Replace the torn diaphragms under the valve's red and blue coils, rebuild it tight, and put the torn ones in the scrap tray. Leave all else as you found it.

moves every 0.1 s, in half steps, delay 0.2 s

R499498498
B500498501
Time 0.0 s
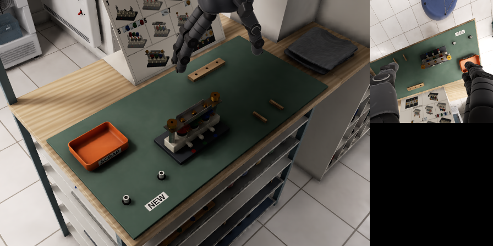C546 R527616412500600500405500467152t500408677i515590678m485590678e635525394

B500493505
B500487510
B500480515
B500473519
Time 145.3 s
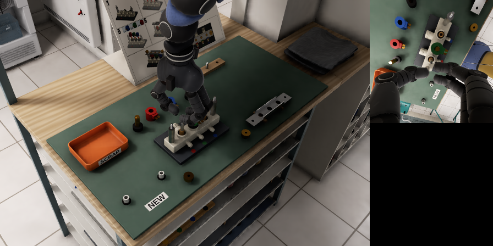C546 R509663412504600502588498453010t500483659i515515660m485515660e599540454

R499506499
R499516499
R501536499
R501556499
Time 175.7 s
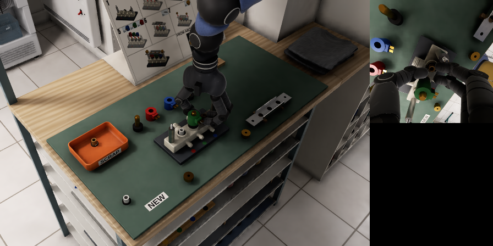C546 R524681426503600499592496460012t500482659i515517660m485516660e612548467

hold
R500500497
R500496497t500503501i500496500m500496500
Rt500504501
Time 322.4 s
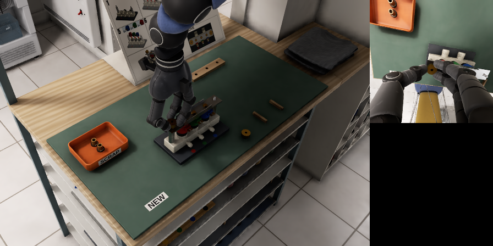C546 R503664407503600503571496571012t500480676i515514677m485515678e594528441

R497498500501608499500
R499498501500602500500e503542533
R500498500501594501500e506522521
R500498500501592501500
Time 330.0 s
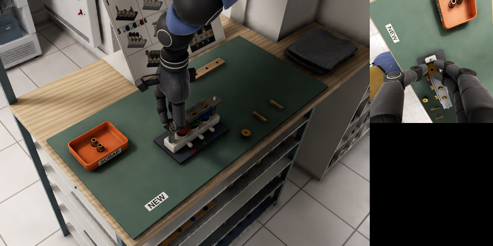C546 R504664407498600504466496594012t500481676i515515678m485516678e595516431

R497498497503608500500
R497496500501606501500
R497498500500608500500e495542532
R499498501500608500500
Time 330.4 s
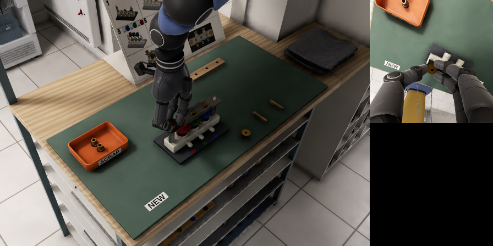C546 R503664407502600504542496591011t500481676i515515677m485515678e594525438

R499496501501606499500
R500498500501608499500
R500498500500602500500e502540531
R501498501500596500500e505524520
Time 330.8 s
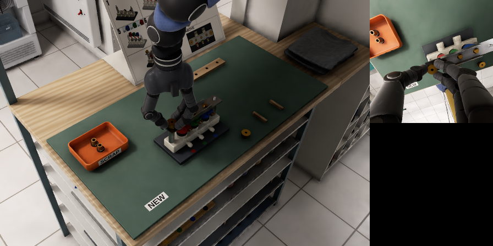C546 R503664407504600501597496525011t500481676i515515677m485515678e594534445

R501498501501592499500
R500498500501596499500e505530523
R503498500501600501500
R503498500501600501500
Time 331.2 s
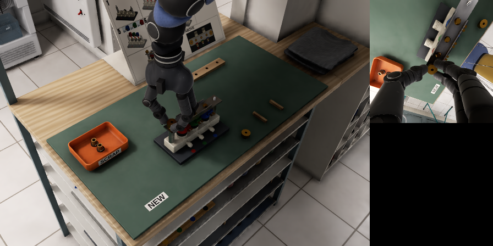C546 R503664408504600498589495455011t500481676i515515677m485515678e595540451

R503498500501598499500
R503498500501598499500e505534523
R503498497500598500500
R503498497500596500500e506534521
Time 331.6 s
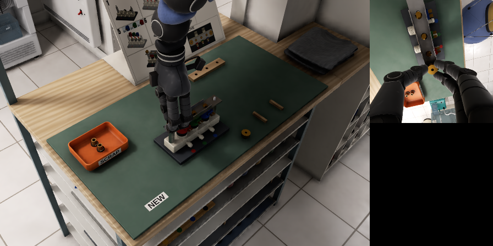C546 R503664408501600496545496411011t500482676i515515677m485516678e597547457

R503498497500596500500
R503498497501596499500e502528514
R503498497500598500500
R502498496500598500500e498526510
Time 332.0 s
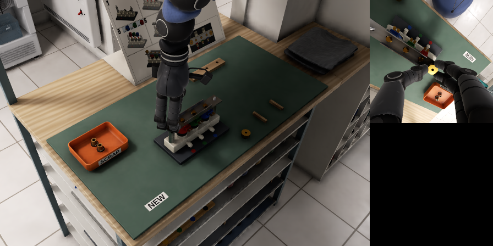C546 R504664408498600496467495406011t500482676i515516677m485516678e599554462

R502498496500598500500
R502498496501598499500
R500498497501596499500e491522503
R500498497500592500500t500516493i500485494m500484494e493502496
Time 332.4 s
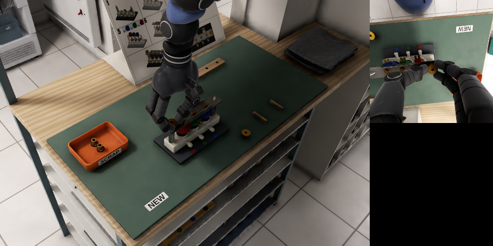C546 R504664408496600497413495451011t500482676i515516677m485516678e600559464

R500498497500590500500t500513494i500488495m500487495e498476489
R500498497500568500500t500505498i500495498m500495498e496462481
R500498497503542500500t500499500i500501500m500501500e496464481
R501498499503520500500t500499500i500502500m500502500
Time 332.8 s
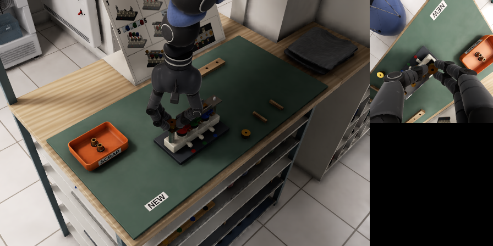C546 R504664407496600500402496517011t500482676i515516677m485515678e599559463

R500498500500506500500t500498500i500504500m500503500
Rt500497500i500504500m500504500
Rt500494500i500506500m500507500
Rt500494500i500506500
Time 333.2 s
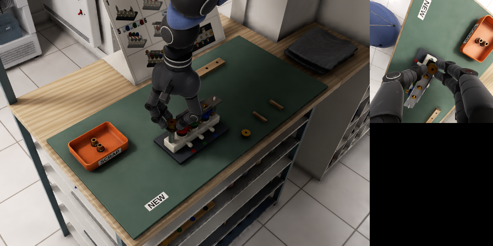C546 R504664407496600502407495536016t500479676i515519678m485518678e598554461

Rt500497500i500503500e499496499
R502492496500498500500e499486493
R502484496500492500500t500501500e505472490
R501484499500468500500e508458485
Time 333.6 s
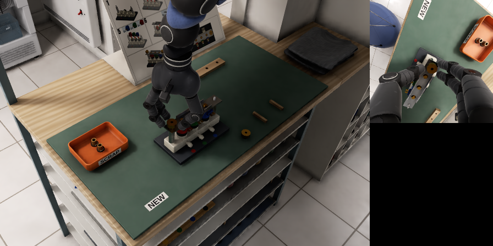C546 R504664408496600501407496536028t500473676i515524678m485524678e598554461

R500488500500438500500e509460486
R500494500500416500500e507474490
R500498500500406500500
R500496500500404500500e506480492
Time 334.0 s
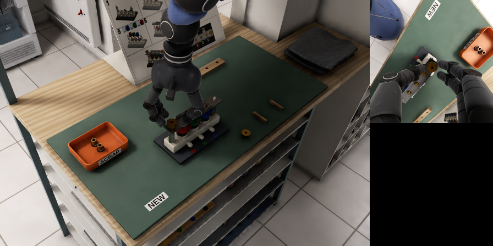C546 R504662408496600501402496520028t500474676i515525678m485524678e600545458

R499498499500410500500
R499498499500414500500e500494497
R499498499500410500500
R499498499500404500500
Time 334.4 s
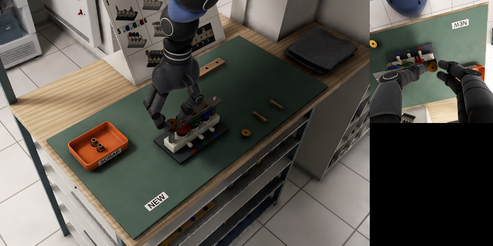C546 R504662408496600498415496448028t500474676i515525678m485525678e601541456

R497496497500402500500e492474477
R497496497500402500500
R497496497500400500500e490470471
R497498497500400500500
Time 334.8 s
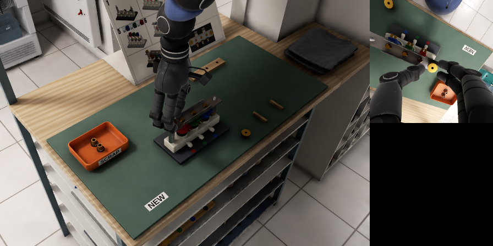C546 R504662408498600496459496409028t500474676i515525678m485525678e600537453

R497498497500400500500e487466463
R497498497500400500500
R497496494500398500500e486464456
R497496494500396500500
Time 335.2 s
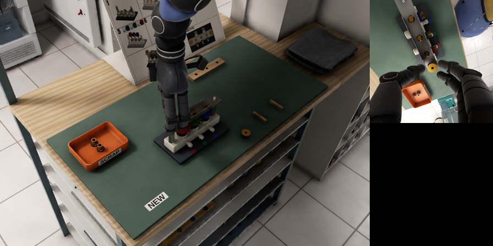C546 R503662408502600496530495405028t500474676i515525678m485525678e598530446

R500496494500394500500e485464451
R500498494500394500500
R500496494499394501500e489464450
R500498494500392503500
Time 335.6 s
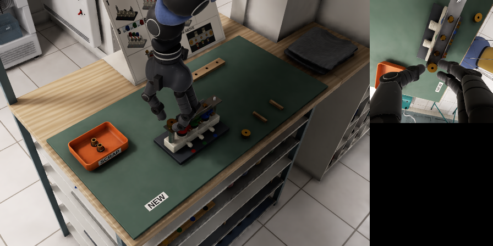C546 R503662408505600498592495460028t500474676i515525678m485525678e595522436

R502496496501392501500
R503498494500390500500e490466446
R502498496500390500500
R502496496500390500500
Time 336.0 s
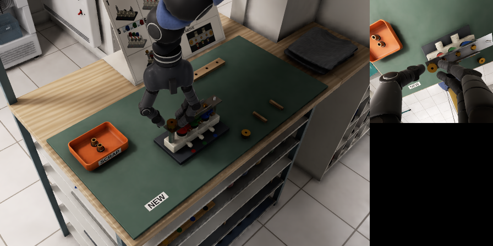C546 R503662407504600502593495536028t500474676i515524678m485525678e593513425

R503496494500390500500e497472450
R503496494499392501500
R503496497499394501500
R503498500500400500500
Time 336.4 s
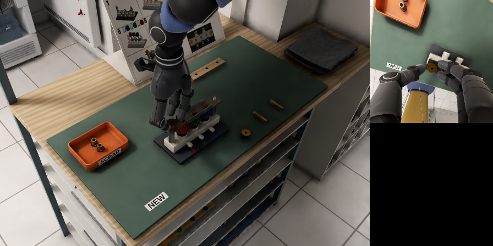C546 R503662407502600504538495592028t500474676i515524678m485525678e592506413

R503498497500406500500e503500506
R503498497500414500500t500502500i500499500m500497500e511520556
R501504501500442500500t500505500i500496500m500495500e509530565
R501512501500472500500m500495500e499530545
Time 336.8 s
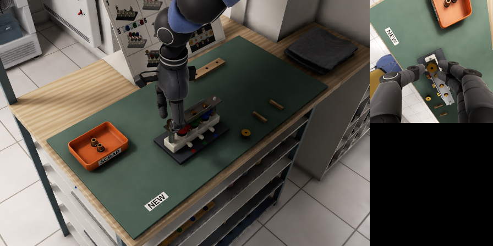C546 R504662407499600505473495596028t500474676i515524678m485525678e593502407

R500510497500492500500t500504500i500496500m500495500e495524530
R500504494t500499500i500496501m500495500e496518525
Rt500499500i500496501m500495500e497514517
Rt500499500i500496500m500499500
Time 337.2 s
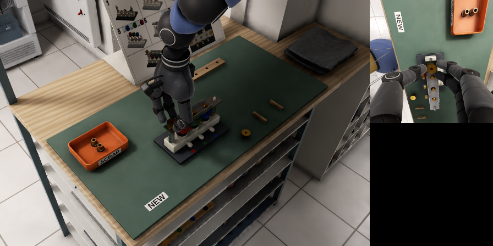C546 R504663407498600503441496581020t500477677i515521678m485519678e595507417

Ri500494500
Rt500502499i500498499m500498499
Rt500507498i500495498m500493498
Rt500512496i500491496m500489496
Rt500513496i500489496m500488496
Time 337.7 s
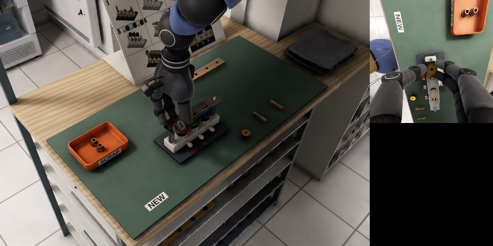C546 R504664407497600503442496581018t500477677i515517679m485517678e595508419

R499496496500522500500t500512495i500489496m500490496e499526537
R499496496500550500500t500512495i500489496m500490496e499550566
R497496497500578500500t500513494i500488495m500488495e498564579
R497496497500596500500t500515494i500486495m500486495
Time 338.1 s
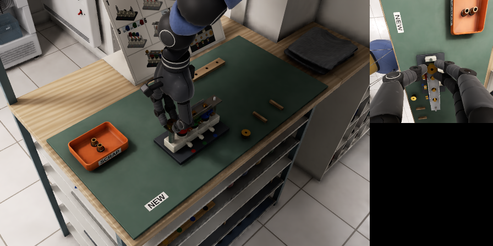C546 R504664407498600504446496584013t500480676i515516678m485515678e595509421

R497496497501606499500t500517493i500486494m500485494
R497496497501610499500
R497496497501608499500
R497496497501608501500
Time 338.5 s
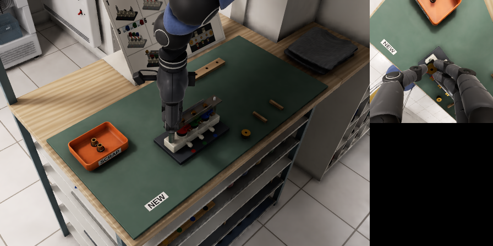C546 R503664407500600504508496600012t500480676i515514678m485514678e595520434

R499496499501608501500e493544531
R497496500500608500500
R497496500500608500500
R499496501501608499500e498542530
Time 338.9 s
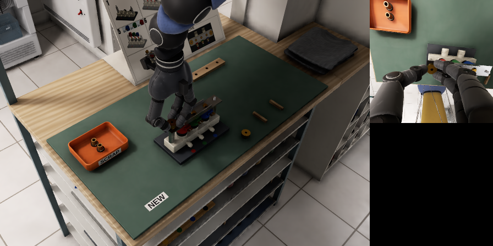C546 R503664407503600503576496565011t500480676i515514678m485514678e594529441

R499496501501606499500
R499498501500600500500e502532526
R499496501500592500500e505522520
R501496501501594499500
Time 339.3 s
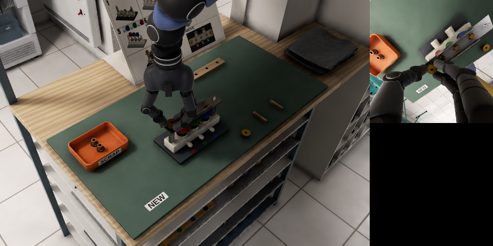C546 R503664407505600500600495493011t500480676i515515678m485514678e594537448

R501498501501598499500
R501498501500602500500e510538531
R501498501501600501500
R503496500503592500500
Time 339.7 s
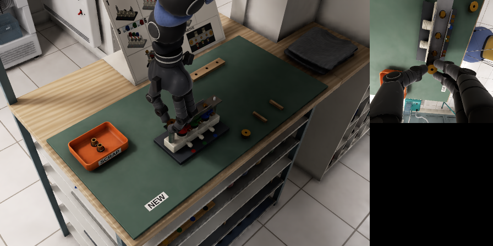C546 R503664408504600497572495430011t500481676i515515678m485514678e596543453

R503498500500574500500e507512510
R500498500500552500500e506484495
R501496499500526500500
hold
